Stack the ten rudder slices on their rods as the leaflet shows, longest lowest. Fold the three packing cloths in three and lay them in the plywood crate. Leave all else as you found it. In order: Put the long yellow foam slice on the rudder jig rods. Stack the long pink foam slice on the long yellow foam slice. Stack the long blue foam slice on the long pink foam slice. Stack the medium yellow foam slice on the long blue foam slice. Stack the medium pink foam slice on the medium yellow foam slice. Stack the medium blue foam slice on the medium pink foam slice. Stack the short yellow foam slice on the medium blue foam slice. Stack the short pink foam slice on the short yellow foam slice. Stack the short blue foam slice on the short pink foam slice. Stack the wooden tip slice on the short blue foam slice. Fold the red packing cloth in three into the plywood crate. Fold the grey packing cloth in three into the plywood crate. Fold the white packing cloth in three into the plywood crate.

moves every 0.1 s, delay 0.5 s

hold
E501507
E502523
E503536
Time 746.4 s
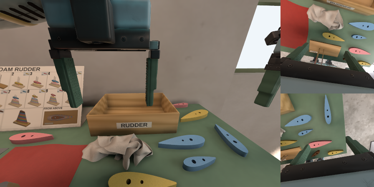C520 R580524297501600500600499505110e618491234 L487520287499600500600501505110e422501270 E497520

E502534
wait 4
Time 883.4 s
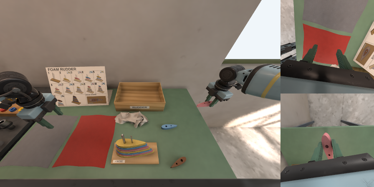C543 R607613347500600500522500402027e627543274 L399603309500600500501500600059e356540245 E500543

R475489492500481500500
R474489492499481500500e497492502
R475490491499482501500e495492505
R475490492500482501500
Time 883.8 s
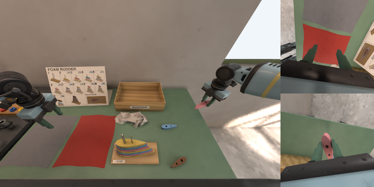C543 R597610344501600500545500411027e627541274 L399603309500600500501500600059e357540245 E500543

R475490492500482500500
R474490492500481500500
R474490492500481500500
R475489491500482500500
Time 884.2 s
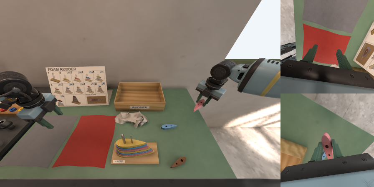C543 R586605340500600500568500427027e626538275 L399603309500600500501500600059e357540245 E500543

R475489491499482500500
R475490492499482501500e491493508
R474490492500482501500e491491507
R474490491500481500500
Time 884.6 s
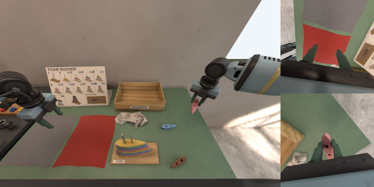C543 R575601337500600500586500448027e623537277 L399603309500600500501500600059e357540245 E500543

R474490491500481500500
R474493491499482501500
R474492491499482501500
R473492491499481501500
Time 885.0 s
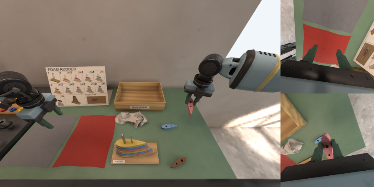C543 R564596333500600500596500473027e620534280 L399603309500600500501500600059e357540245 E500543

R473492491499482501500
R472493490499482501500
R472493490499482501500e484494510
R472494490499481501500e483493510
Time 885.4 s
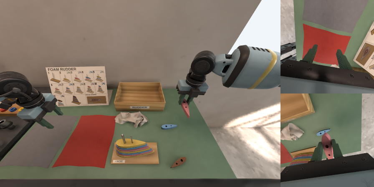C543 R553592329499600499600501501027e615532284 L399603309500600500501500600059e357540245 E500543

R472494490499481502500
R472495489499482502500
R471495489499482502500
R471496489498482501500
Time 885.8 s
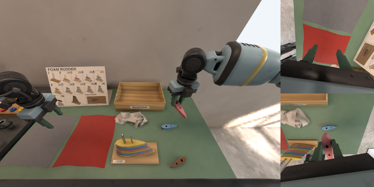C543 R541589325499600498596502528027e608530289 L399603309500600500501500600059e357540245 E500543

R471496490498482501500
R470497489498482502500
R470497488498482502500e476498509
R471498488498482502500e476497508
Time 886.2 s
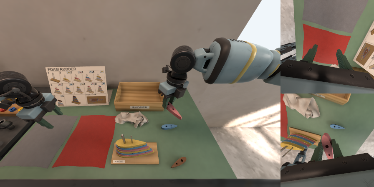C543 R528587321497600496584505554027e601529293 L399603309500600500501500600059e356540245 E500543

R470498489497482502500
R470499488497482502500
R470497488498482502500
R470498488498482502500
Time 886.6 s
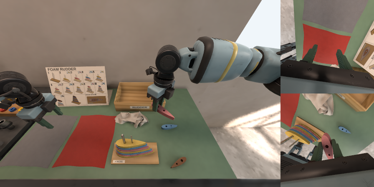C543 R515585316497600492567508574027e591529298 L399603309500600500501500600059e357540245 E500543

R470498488497482502500
R470498488497482502500
R470498489498482502500e470501503
R473498489498483502500e473499501
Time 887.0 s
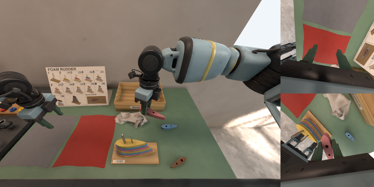C543 R503584311497599487544513589027e579530301 L399603309500600500501500600059e357540245 E500543

R476499490498485502500
R482499493499489502500
R489500496499493501500
R495499498
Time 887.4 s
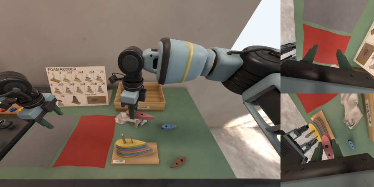C543 R489583306499598483518517597027e566531303 L399603309500600500501500600059e357540245 E500543

hold
hold
hold
R500500496
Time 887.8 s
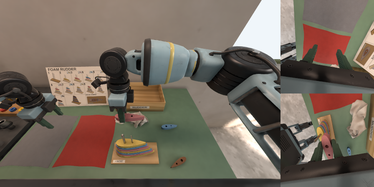C543 R482583303500598480501520598027e558532303 L399603309500600500501500600059e357540245 E500543

R501501490
R502501482
R502501476
R502502474
R502503476
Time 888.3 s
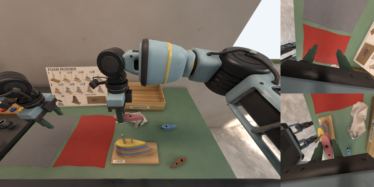C543 R481583302500598480500520598027e557532303 L399603309500600500501500600059e357540245 E500543

R501505485e500499500
R500506494e500499500
R500505498
hold
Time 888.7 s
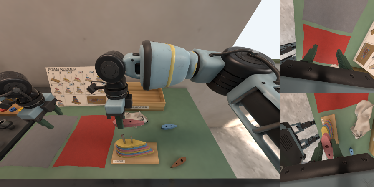C543 R482584294500598480500520598027e559532303 L399603309500600500501500600059e357540245 E500543

R500500500
hold
hold
hold
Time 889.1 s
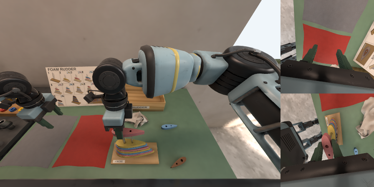C543 R482585288500598480500520598027e559532303 L399603309500600500501500600059e357540245 E500543

hold
R500500501
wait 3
R499501500
R499502499
R499504499
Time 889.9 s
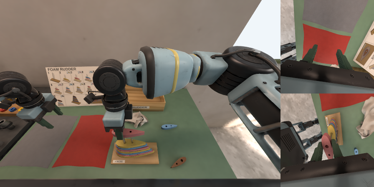C543 R482586288500598480500520598027e559532303 L399603309500600500501500600059e357540245 E500543

R500505500
R500506500
R500507500
R500507500
R500507500
